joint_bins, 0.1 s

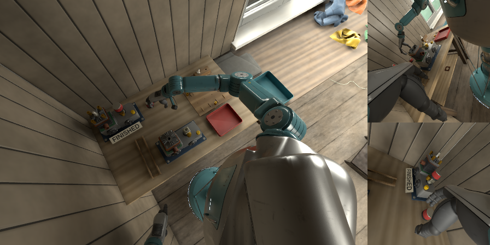R joints 39 48 -42 90 49 -54 13, 544 -301 141, 2 2 -100, 96 28 3, 63, tips 15 8 124, 24 86 126, 7 86 126. L joints -5 22 1 139 56 -99 -39, 280 183 173, 0 0 -100, -34 94 0, 64, tips 15 7 124, 15 -100 125, 7 -44 75. Torso joints 405. Base. Camera 234 21 993, 16 -31 -94, -92 -38 -3

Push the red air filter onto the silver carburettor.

134 116 128 105 120 134 132 169 128 128 128 128 128 128 128 128 128 128 128 128 128 128 128 128 172 128 128 128 128 128 128 128 128 128 128 128 128 128
